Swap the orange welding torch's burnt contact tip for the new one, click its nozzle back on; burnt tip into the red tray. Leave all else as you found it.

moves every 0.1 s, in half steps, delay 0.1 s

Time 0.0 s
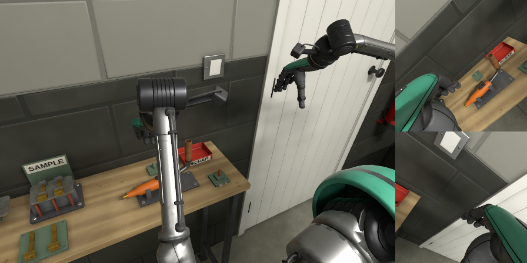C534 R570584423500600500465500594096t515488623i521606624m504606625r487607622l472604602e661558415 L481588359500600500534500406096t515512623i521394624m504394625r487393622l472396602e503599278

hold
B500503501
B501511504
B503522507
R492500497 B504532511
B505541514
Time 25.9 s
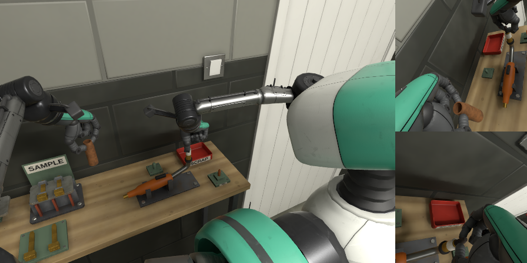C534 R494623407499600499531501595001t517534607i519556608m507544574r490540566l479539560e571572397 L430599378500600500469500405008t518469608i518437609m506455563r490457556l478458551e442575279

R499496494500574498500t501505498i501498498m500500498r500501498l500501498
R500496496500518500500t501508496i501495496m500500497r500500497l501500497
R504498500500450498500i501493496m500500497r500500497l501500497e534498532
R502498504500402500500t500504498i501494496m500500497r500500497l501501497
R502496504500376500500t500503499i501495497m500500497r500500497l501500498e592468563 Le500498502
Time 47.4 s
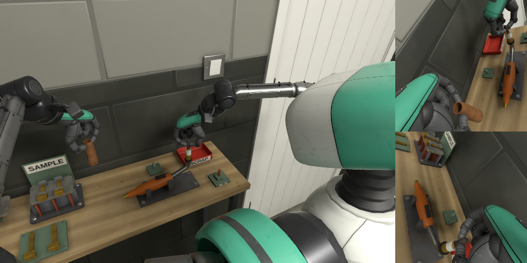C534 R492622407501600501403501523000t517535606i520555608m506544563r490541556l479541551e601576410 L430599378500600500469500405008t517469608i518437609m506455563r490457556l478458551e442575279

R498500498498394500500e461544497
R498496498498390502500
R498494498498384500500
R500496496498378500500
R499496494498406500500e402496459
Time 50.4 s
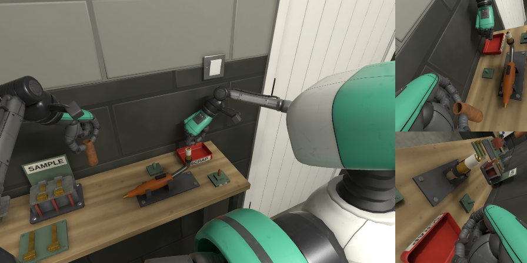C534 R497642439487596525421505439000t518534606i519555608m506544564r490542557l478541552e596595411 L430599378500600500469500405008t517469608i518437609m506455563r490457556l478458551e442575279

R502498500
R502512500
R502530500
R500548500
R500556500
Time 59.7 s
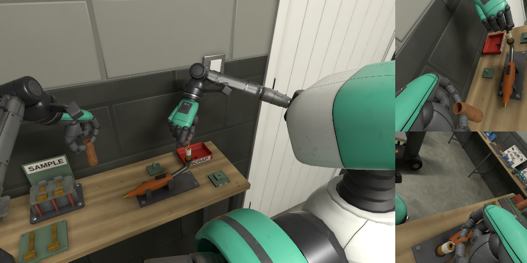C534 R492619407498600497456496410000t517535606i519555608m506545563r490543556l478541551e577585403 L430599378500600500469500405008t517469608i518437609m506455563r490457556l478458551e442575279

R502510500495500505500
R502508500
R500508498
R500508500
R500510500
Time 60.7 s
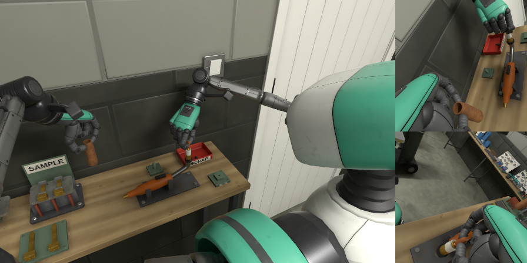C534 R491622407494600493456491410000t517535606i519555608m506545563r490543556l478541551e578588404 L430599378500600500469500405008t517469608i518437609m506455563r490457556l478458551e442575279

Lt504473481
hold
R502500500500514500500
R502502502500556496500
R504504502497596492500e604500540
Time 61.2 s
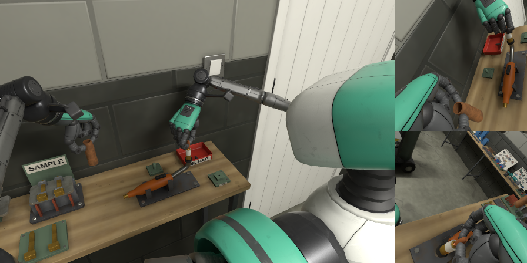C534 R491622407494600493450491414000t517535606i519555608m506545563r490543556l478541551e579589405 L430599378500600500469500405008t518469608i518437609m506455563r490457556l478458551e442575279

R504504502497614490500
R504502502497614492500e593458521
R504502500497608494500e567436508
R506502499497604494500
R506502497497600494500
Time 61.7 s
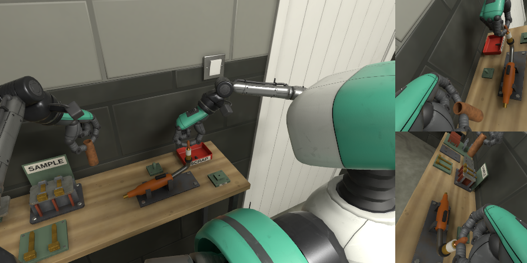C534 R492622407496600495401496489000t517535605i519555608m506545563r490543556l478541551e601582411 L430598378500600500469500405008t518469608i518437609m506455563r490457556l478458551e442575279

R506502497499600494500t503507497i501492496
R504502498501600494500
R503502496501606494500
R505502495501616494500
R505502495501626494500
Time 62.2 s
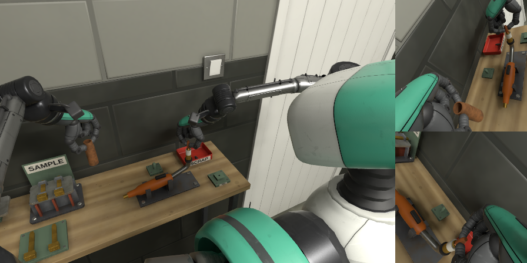C534 R493622408497600496428501570000t518535606i519555608m506545563r490543556l478541551e599567408 L430599378500600500469500405008t518469608i518437609m506455563r490457556l478458551e442575279

R503502496501630492500e389476451
R503500494501630492500
R501500494501630494500
R501502494503630496500e391560451 Le500502500
R501502494503628494500t500507497e394562440
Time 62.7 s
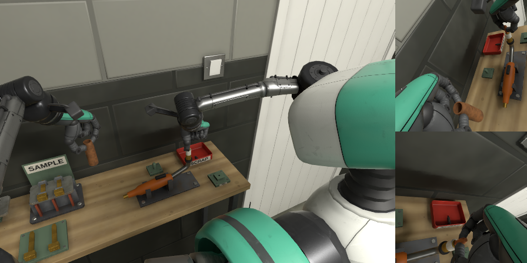C534 R494623407498600498530502595000t519535606i519555608m506545563r490543556l478541551e574563397 L430599378500600500469500405008t518469608i518437609m506455563r490457556l478458551e442574279

R501502494501602494500t501503498i501496498e418532437
R499496494500562496500t501500500i500500501e454498449
R502496498500496500500t501499500i500501500e500492498
R502498502500430500500t500498500i500502500e550494546 Le498504502
R502498504500386500500t500497500i500502500
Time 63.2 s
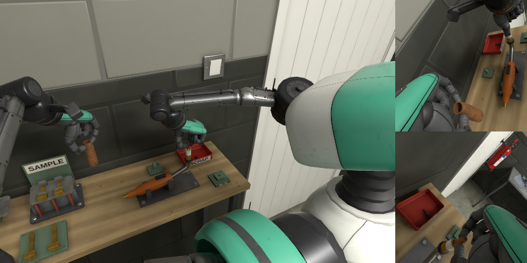C534 R494623406500600500571500570002t519534606i519556608m506545563r490543556l478541551e559570387 L430599378500600500469500405008t518469608i518437609m506455563r490457556l478458551e442575279

R500496504500372500500t499496500i499503500e597492571
R500500502500370500500t499498500i499505499m500500502r500499501l500499501
R498500502500370500500t499501500m500499505r500500503l501497503
R498496502498370500500m500500506r500499504l501498505
R498498502498372500500m500500506r500498507e604524542
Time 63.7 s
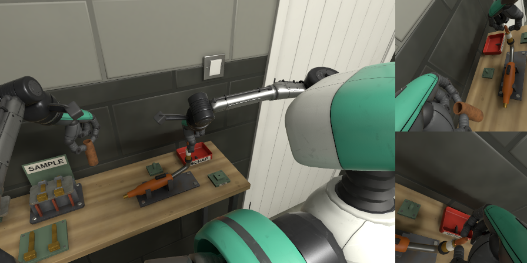C534 R493622407501600500469500595007t518531606i518562607m506544567r490543558l479539553e582569403 L430598378500600500469500405008t518469608i518437609m506455563r490457556l478458551e442576279

R498498500498376502500m500500505
R498500500498382502500m500499504r500500503l500500502e567534522
R498502500498386500500m500499503r500500502
R496500502498392500500m500500502l500500502
R496500500496396500500t500501500i500499500r500499502l500500503
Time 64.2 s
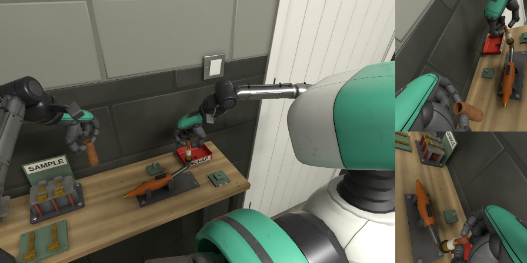C534 R493622407501600501402501522006t518532606i518563607m506543574r490541565l479539557e601577410 L430599378500600500469500405008t518469608i518437609m506455563r490457556l478458551e442575279

R496500498496394500500t500505500i501495500
R496500497496390500500e438558489
R498500498498384500500i501495500
R498500498498376500500t499497500i500495500
R498500496498396500500i500499500
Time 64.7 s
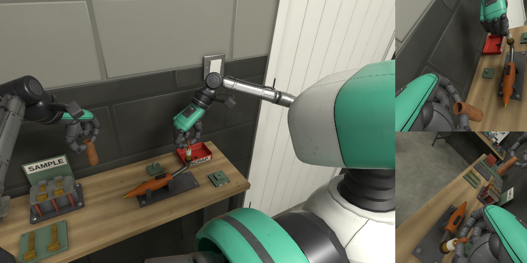C534 R492622407500600501425500434000t518536607i519558608m506544574r490540566l478539560e591589409 L430598378500600500469500405008t518469608i518437609m506455563r490457556l478458551e442575279

R500500496498438500500t500501499i500497498m500500499r500500499l501500499
R502500500500502500500t501506497i501496496m500500497r500500497l501500497
R504500502502568498500t501508496i501494496e570504532
R504500502502610498500t501505497i501496498m500500497r500500497l501500497
R504498502500622500500t501506498i501494498m500500497r500500497l501500497
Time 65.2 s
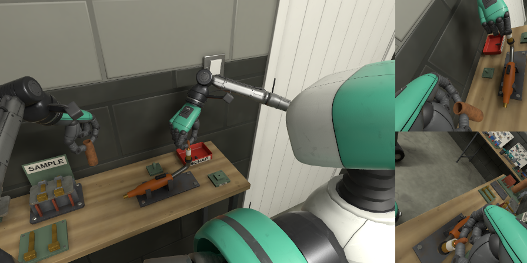C534 R492622407501600501431501428000t517535605i519556607m507544572r490540563l479539557e583590406 L430599378500600500469500405008t518469608i518437609m506455563r490457556l478458551e442575279

R504498500500618502500i501493497m500500497r500500497e587472522
R506500499500612502500t501506497m500500497r500500497l500500498
R506500499500610502500m500500497r500500497l500500498
R506500497500610502500e509440495
R506500497502608500500m500500497r500501498l500501498
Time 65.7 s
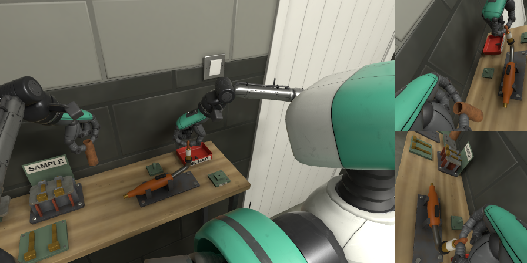C534 R492622407500600500402500518000t517535606i519556607m507544567r491540559l479539553e601583411 L430599378500600500469500405008t518469608i518437609m506455563r490457556l478458551e442575279

R506500497502612500500e458446483
R506500497502620500500
R506500497502628500500m500501498r499501499l500501499e411464466
R505498495502630500500
R503498496502630500500
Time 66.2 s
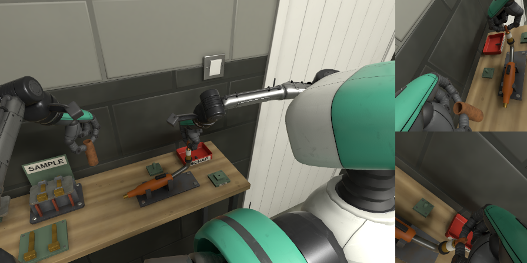C534 R493622407500600499462501593000t518536606i519556607m507544563r490541557l479541551e590572407 L430599378500600500469500405008t518469608i518437609m506455563r490457556l478458551e442575279

R503500496502630498500r500502499l500501500e394496440
R503498496502630498500
R503500494502630498500e400504423
R501498494502602498500e423496429
R502496496502554500500
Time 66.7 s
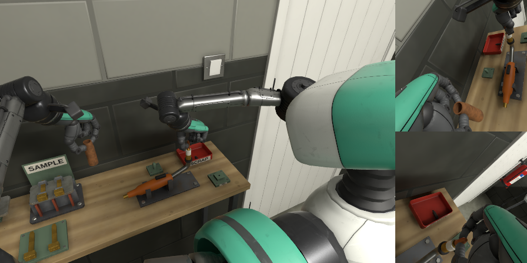C534 R494623407500600500566500575000t518535606i519555607m507545563r490543556l478542551e564572392 L430599378500600500469500405008t518469608i518437609m506455563r490457556l478458551e442575279

R502498498
hold
R502498498500500500500t500507497i502493496
hold
hold
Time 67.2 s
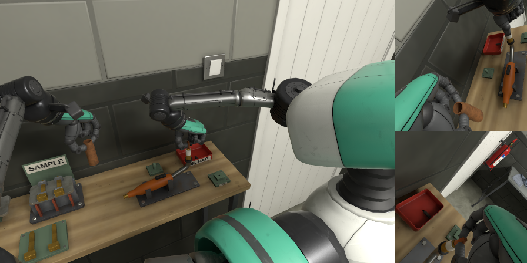C534 R494623406501600500576500564000t518535606i520555607m507545563r490543556l478542551e559571387 L430599378500600500469500405008t518469608i518437609m506455563r490457556l478458551e442575279

R500498500500506500500t500505498i500495498e497494492
R500498502500502500500t500501499i500498499
R500500502500460500500t500499500i500501500e530496529 Le498502502
R500498504498408502500t500499500i500502500
R502498504498378502500t500498500i499502500e594488575 Le500498500
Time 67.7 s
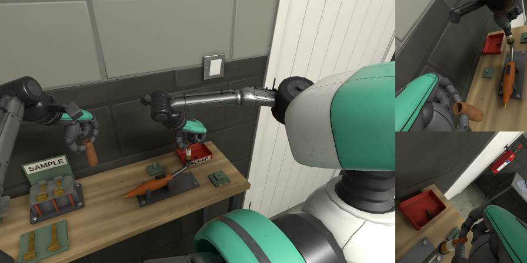C534 R493623407501600500565499576001t518534606i520557608m507545563r490543556l478542551e560570388 L430598378500600500469500405008t518469608i518437609m506455563r490457556l478458551e442576279

R502500502500372500500t500497500i499502499e601502572
R500498502500372500500t500497500i500502500
R498498502500370502500t500499500i500503500m500499503r500498502l500499502
R498500502498370502500i499503500m500499506r500497504l501498503e606516548
R498500500498372500500i499502500m500500506r500498506l501497504 Le502498498
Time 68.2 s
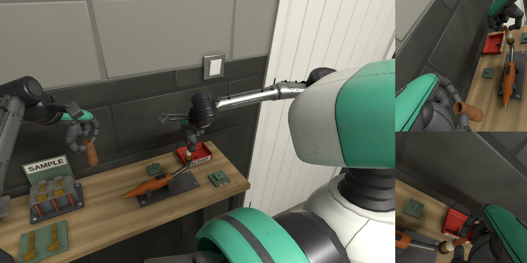C534 R493622407500600500461500592006t518531606i519560607m507544564r490542557l478541552e584570404 L430599378500600500469500405008t518469608i518437609m506455563r490457556l478458551e442575279

R498500502498378500500m500500506l501499505
R496498500498382502500m500500506r500500502
R498500500498388502500r500500502l500500503
R496500500498394502500t499500501r500500502
R496500502498396500500t500503501i500497501r500500503l500500502
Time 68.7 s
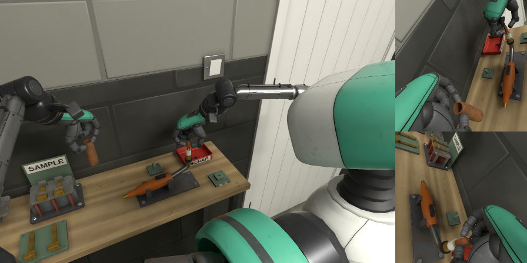C534 R493622407501600501401501515006t518531606i518562607m507544574r490540563l479539558e601578411 L430599378500600500469500405008t518469608i518437609m506455563r490457556l478458551e442575279

R496500500496392500500t500505501i500496501
R498500498496388500500t500505500i500495501
R498500496498380500500i500495500
R498500496498380500500t500497499i500499499
R498500496498412500500t500500498i501497497l500500499
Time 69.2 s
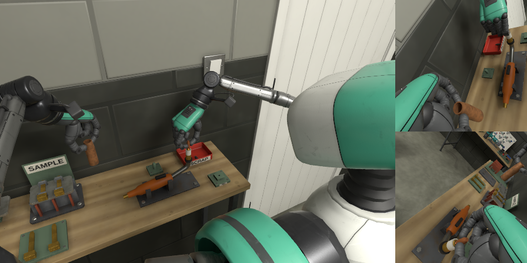C534 R492622407500600501431500427000t518535607i518557609m507544574r490540566l479539560e589589409 L430598378500600500469500405008t518469608i518437609m506455563r490457556l478458551e442575279

Rt500504496i501495496m500500497r500500497l500500497
R502498502502530498500t500507496i501493496l501500497
R504498502502588498500m500500497r500500497 Lt501473481
R504498502502618500500t500505498i501496499m500500497r500500497l501501498e612498541
R504500502500622500500t500506498i501495498m500500497l501500498
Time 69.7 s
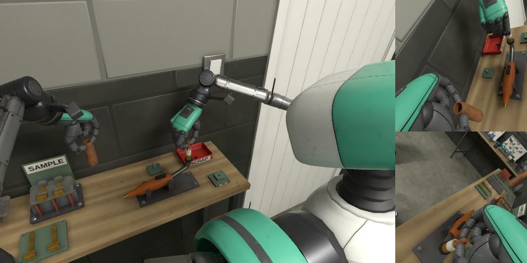C534 R492622407500600500425501434000t518535606i519556607m507544571r490540562l479539557e585590407 L430599378500600500469500405008t517469608i518437609m506455563r490457556l478458551e442575279

R504500502500616502500i501494497m500500497r500500497l500500498
R504500500500612502500t501507497i501493497m500500497r500500497l500500498
R506500499500610502500m500500497l500500498e524442499
R506500499500608500500m500500497r500501498l500501498
R506500499502608500500m500500497l500501498e474442487
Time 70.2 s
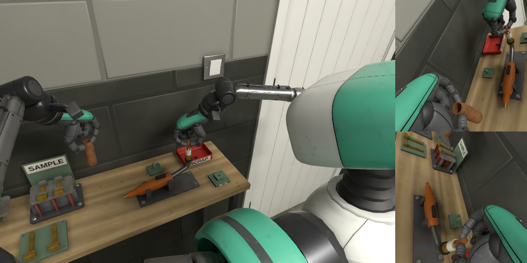C534 R492622407500600499403500525000t517535606i519556608m507544565r490540558l479540553e601582411 L430599378500600500469500405008t515469608i518436610m506455563r490457556l478458551e442575279

R504500498502616500500
R504500498502624500500m500501499r499501499l500501499e420458471
R506500497502630500500
R506500497502630498500e392480453
R504500498502632498500i501492496r500501499
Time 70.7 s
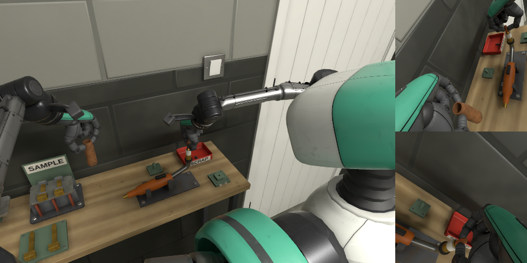C534 R493622407499600499471501596000t518536606i519556608m507545563r490542557l478541551e588571406 L430599378500600500469500405008t515469608i518436610m506455563r490457556l478458551e442575279

R503500496502630498500e392500437
R503500496502630498500
R503500496502626498500t501505498i501494497e406498421 Lt505473482
R503498496502592498500t500502499i500498499e433486432
R502496496502544500500t499500500i500501500
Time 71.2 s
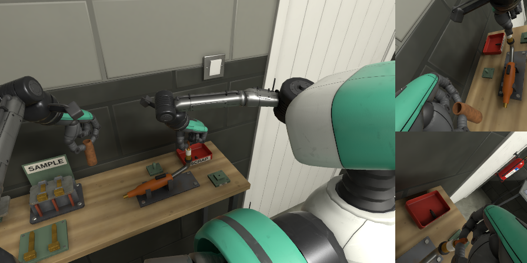C534 R494623407500600499571500570000t518535606i519555607m507545563r490542556l478542551e562572391 L430599378500600500469500405008t515469608i518436610m506455563r490457556l478458551e442575279

R502498500500474500500t500499500i500502500e520496516
R502500504500414500500t500498500i500502500e559492555
R502498504500378500500t500497500i500502500e591488574
R502500504500370500500t500496501i500503500e599498573
R498496502500370502500t500498500i499504500m500499503r500499502l500499501
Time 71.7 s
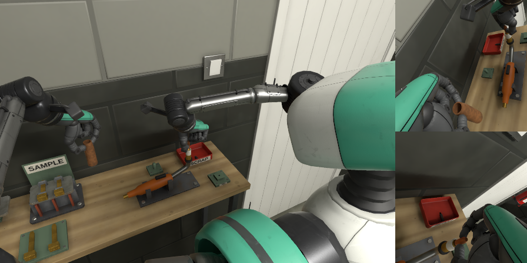C534 R494623407501600500529500596005t518532606i519558608m507545563r490542556l478542551e568569395 L430599378500600500469500405008t515469608i518436610m506455563r490457556l478458551e442575279

R498496502500372502500t499501500m500499507r500497503l500499504
R500500500498372500500m500498507r500499506l500499503e606516548
R498500500498372500500t500501500m499500506r500499504l501499505 Lt506473481
R498500500498376502500m499500504r500500503l501499504e582530528
R498502500498382502500r500500502l501499504
